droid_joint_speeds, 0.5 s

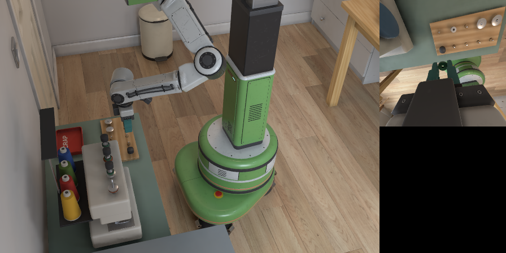R joints -114 65 128 121 -48 -74 -17, 498 163 882, 0 0 -100, -8 -100 0, 23. Torso joints 595. Base. Camera 709 1486 2128, -24 -69 -69, -94 33 0

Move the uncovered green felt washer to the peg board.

[0.06, -0.32, 0.29, -0.34, 0.35, 0.20, -0.11, 0.82, 0.000, 0.000, 0.000, 0.000]
